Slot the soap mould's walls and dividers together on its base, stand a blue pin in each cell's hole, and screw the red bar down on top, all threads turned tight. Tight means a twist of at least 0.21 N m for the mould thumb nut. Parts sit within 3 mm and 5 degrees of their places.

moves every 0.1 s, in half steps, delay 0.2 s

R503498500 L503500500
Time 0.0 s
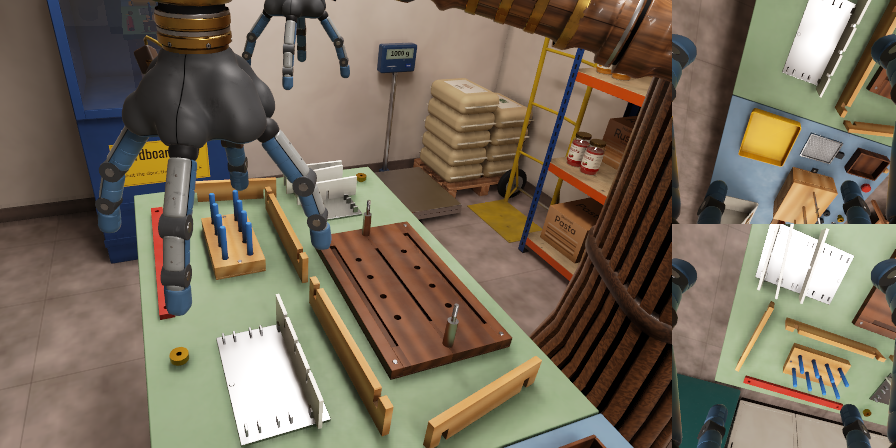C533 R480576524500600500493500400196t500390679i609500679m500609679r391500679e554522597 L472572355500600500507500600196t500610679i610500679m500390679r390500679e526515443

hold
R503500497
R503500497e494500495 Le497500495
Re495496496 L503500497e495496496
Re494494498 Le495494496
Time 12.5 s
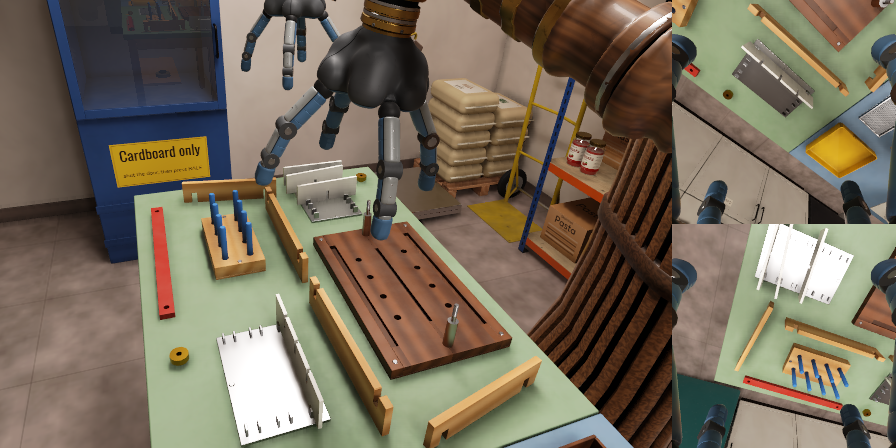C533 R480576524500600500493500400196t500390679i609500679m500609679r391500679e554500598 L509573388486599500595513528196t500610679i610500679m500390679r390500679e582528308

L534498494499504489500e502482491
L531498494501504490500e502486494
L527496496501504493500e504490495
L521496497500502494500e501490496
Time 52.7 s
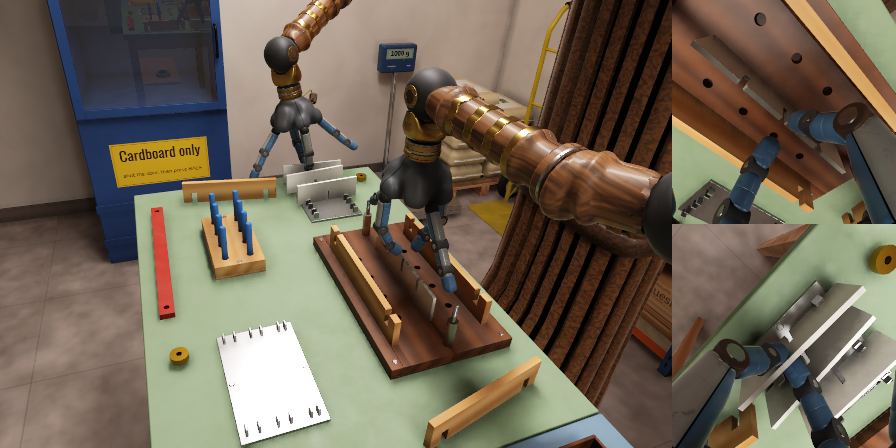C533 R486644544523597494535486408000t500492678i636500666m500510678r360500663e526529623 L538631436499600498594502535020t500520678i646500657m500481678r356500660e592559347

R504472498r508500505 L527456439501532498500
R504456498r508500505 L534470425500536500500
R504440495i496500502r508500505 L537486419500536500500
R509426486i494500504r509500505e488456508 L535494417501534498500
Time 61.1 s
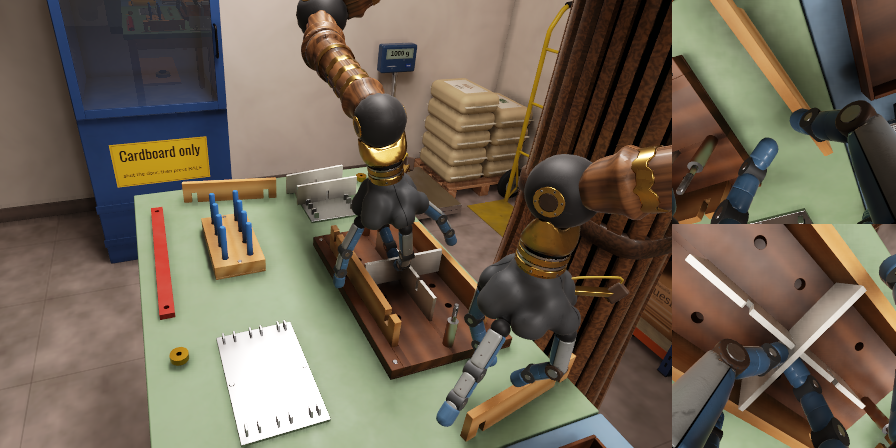C533 R534639435521598506534498406000t500492678i615500677m500510678r384500677e495549530 L566636369500600500568501427024t500522678i646500657m500478678r356500659e634508315

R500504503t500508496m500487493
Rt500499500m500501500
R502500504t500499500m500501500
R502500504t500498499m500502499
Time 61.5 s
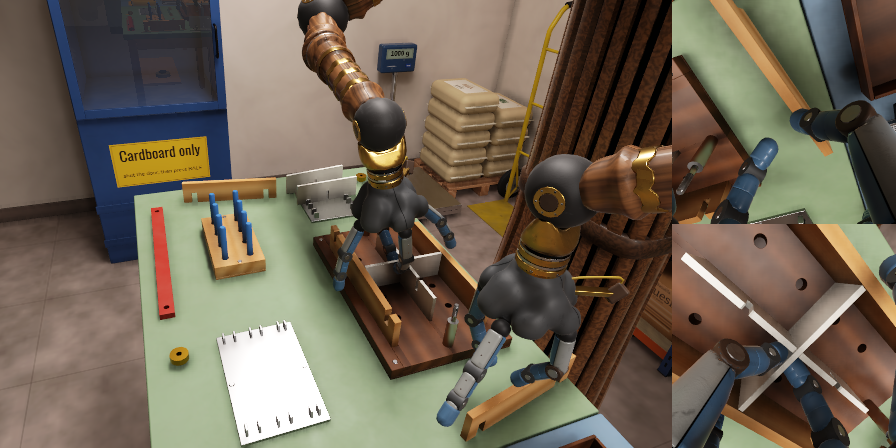C533 R534641435520598505534498406000t500491678i615500677m500511678r384500677e495550531 L566636369500600500568501427024t500522678i646500657m500478678r356500659e634508315

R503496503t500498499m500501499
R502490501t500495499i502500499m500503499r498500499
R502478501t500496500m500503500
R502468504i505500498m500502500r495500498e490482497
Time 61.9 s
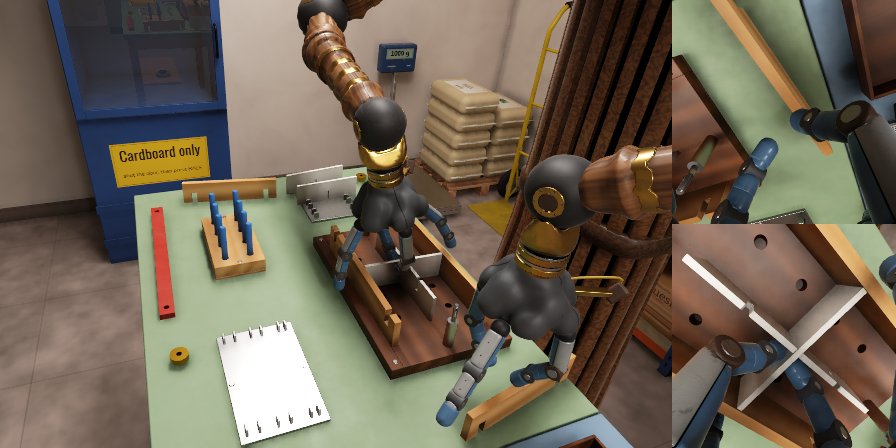C533 R534640435520598506534498406006t500489677i615500677m500514678r384500677e495550531 L566636369500600501568501427024t500522678i646500657m500478678r356500659e634508315

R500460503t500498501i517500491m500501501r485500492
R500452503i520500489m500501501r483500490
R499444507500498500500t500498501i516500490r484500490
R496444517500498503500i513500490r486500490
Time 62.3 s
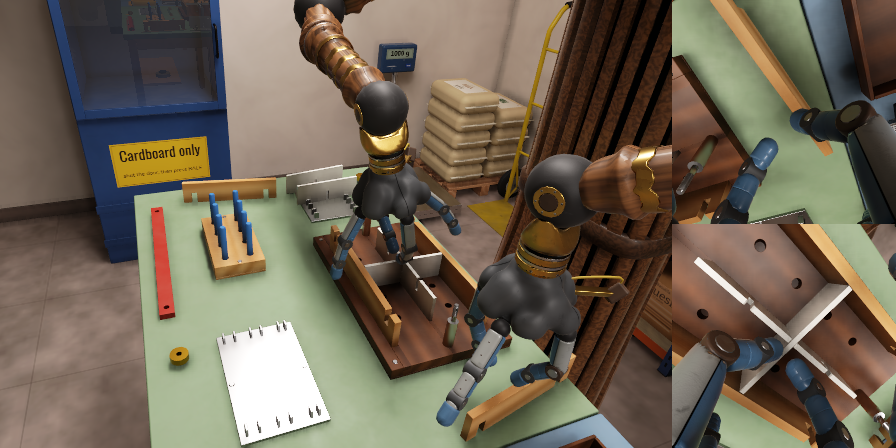C533 R534633435520598505534498406012t500485678i626500672m500516678r375500672e494547531 L566636369500600500568501427024t500522678i646500657m500478678r356500659e634508315

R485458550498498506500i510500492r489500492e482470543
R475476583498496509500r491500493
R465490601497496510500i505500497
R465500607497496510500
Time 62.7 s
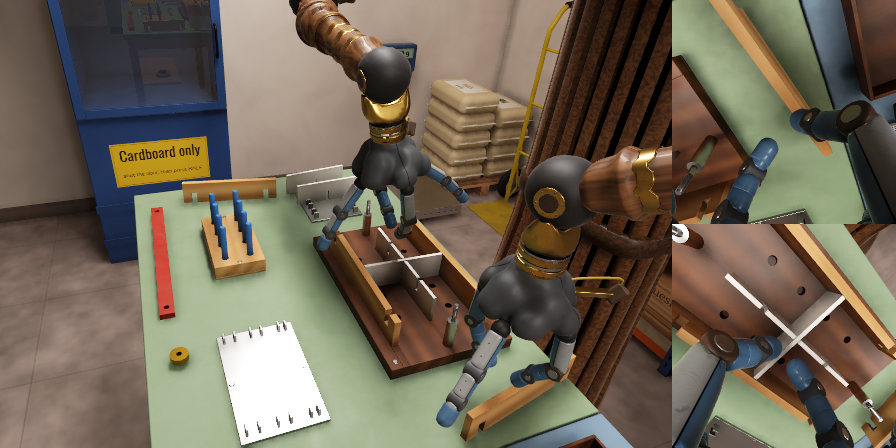C533 R531623442516599504536498407014t500483678i643500660m500517679r358500661e490541536 L566636369500600501568501427024t500522678i646500657m500478678r356500659e634508315

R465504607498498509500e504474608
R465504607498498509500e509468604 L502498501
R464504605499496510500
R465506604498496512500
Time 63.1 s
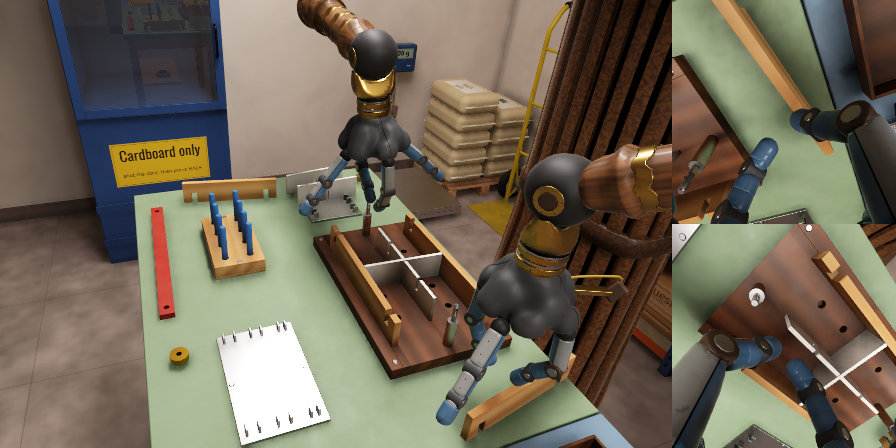C533 R523623465509600502538498408014t500483678i646500658m500517679r355500658e490537560 L566636370500600500568501427024t500522678i646500657m500478678r356500659e634508315

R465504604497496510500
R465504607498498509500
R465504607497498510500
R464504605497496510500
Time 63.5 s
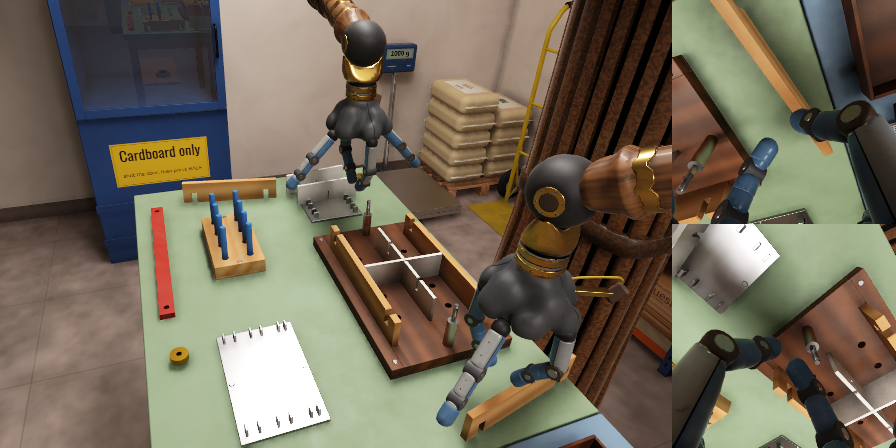C533 R515624488501600499541499409014t500483678i646500658m500517679r355500658e495529585 L566636369500600501568501427024t500522678i646500657m500478678r356500659e634507315

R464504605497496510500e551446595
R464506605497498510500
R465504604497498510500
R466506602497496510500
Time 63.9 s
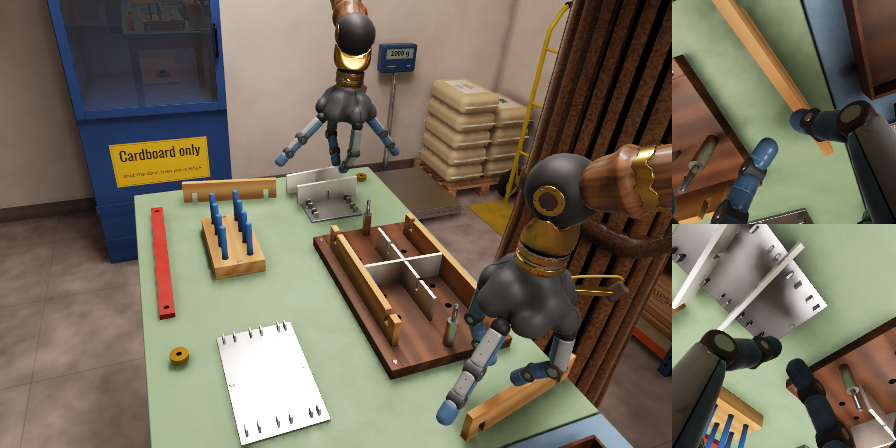C533 R506625511493600496544499410014t500483678i646500658m500517679r355500658e507519608 L566636370500600501568501427024t500522678i646500657m500478678r356500659e634507315

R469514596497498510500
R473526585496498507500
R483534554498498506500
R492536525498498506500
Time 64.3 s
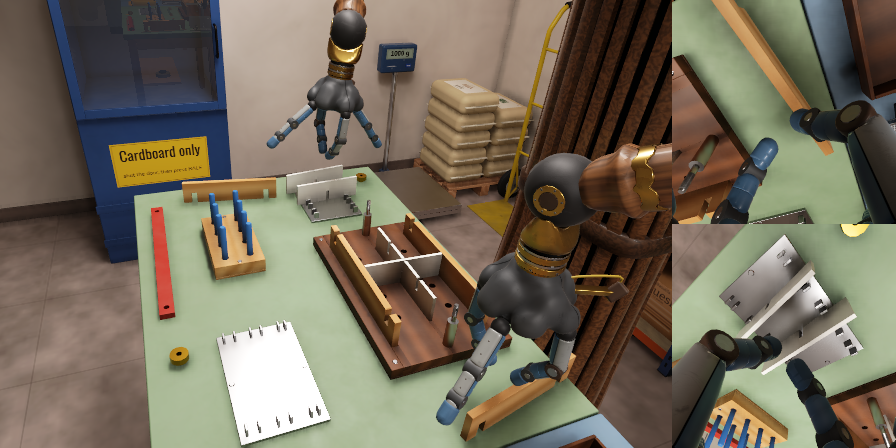C533 R499628532486599493546500411014t500483678i646500658m500517679r355500658e522509626 L566635370500600500568501427024t500522678i646500657m500478678r356500659e634507315

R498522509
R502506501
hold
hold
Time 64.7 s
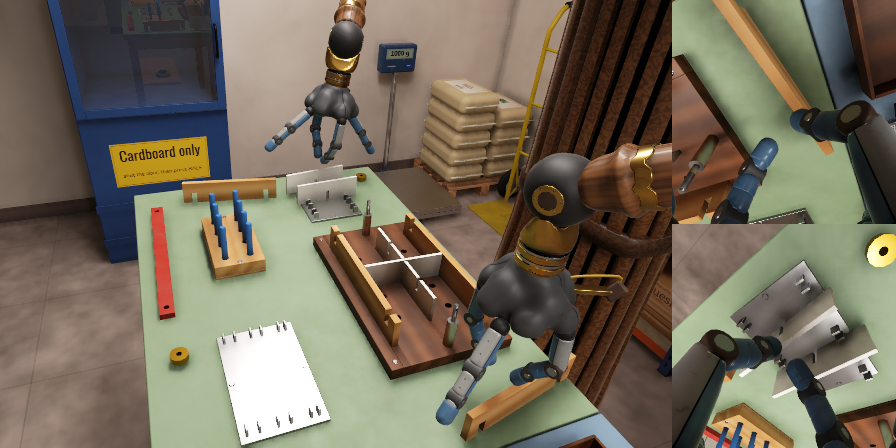C533 R496634538483598491547500412014t500483679i646500658m500517679r355500658e528510630 L566635370500600500568500427024t500522678i646500657m500478678r356500659e634508315

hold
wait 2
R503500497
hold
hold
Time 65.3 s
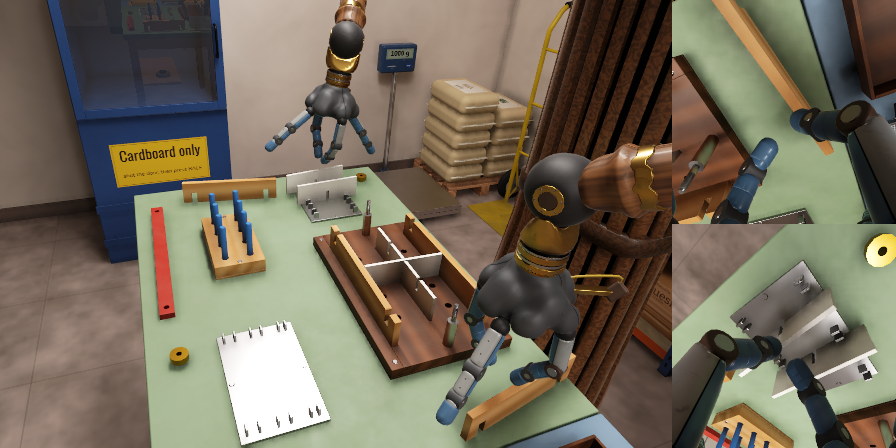C533 R497634537483598491547500412014t500483679i646500658m500517679r355500658e528510630 L566635370500600500568500427024t500522678i646500657m500478678r356500659e634508315

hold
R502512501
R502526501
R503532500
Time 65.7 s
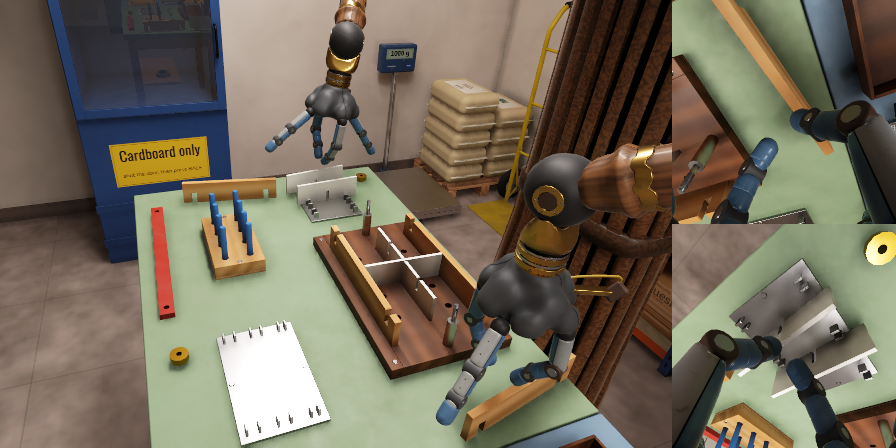C533 R497634537483598491547500412014t500483679i646500658m500517679r355500658e528511630 L566636370500600500568500427024t500522678i646500657m500478678r356500659e634508315

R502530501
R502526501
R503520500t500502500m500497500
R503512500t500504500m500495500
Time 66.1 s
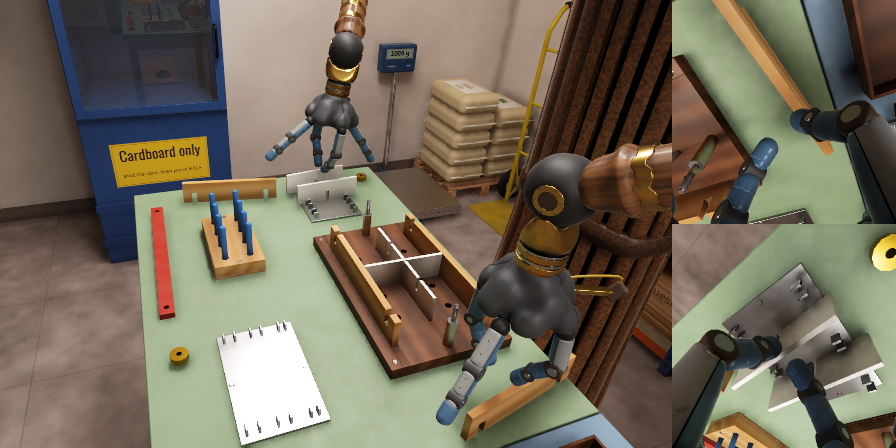C533 R497641537483598491547500412014t500483679i646500658m500517679r355500658e528515629 L566635370500600500568500427024t500522678i646500657m500478678r356500659e634508315

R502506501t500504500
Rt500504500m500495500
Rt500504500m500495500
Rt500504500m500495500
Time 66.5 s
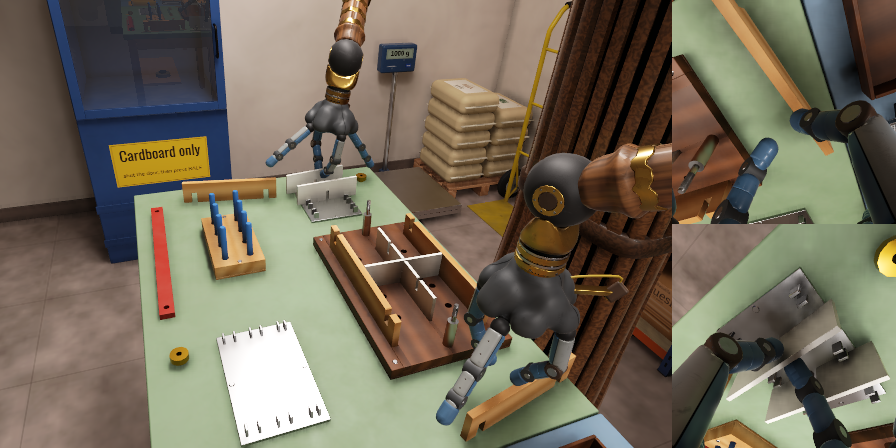C533 R497644537483598491547500412007t500486679i646500658m500513679r355500658e528518628 L566635370500600500568500427024t500522678i646500657m500478678r356500659e634508315

Rt500505497m500491495
Rt500516488i495500504m500474481r505500504
Rt500527479i493500506m500461466r508500506
Rt500530477i492500506m500458463r508500506
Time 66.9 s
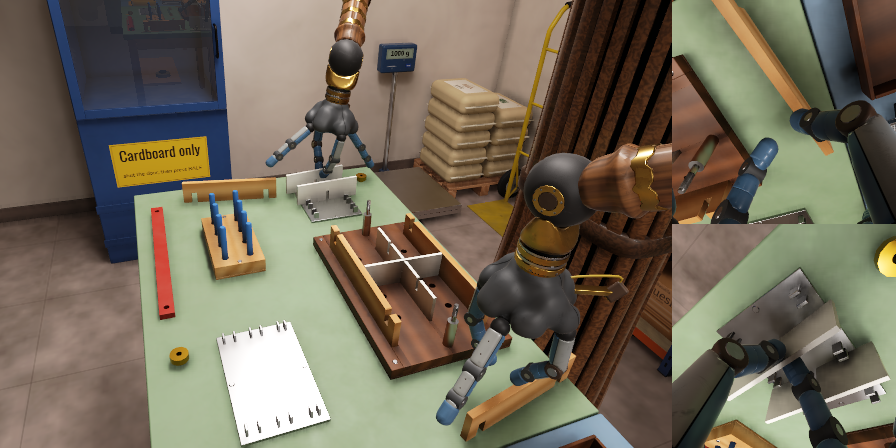C533 R497644537483598491547500412002t500489679i646500658m500511680r355500658e528518628 L566635370500600500568500427024t500522678i646500657m500478678r356500659e634508315

R503494500i492500506r508500506
R503488500i492500506r508500506
R502480501i492500505r508500505
R502470501i492500505r508500505
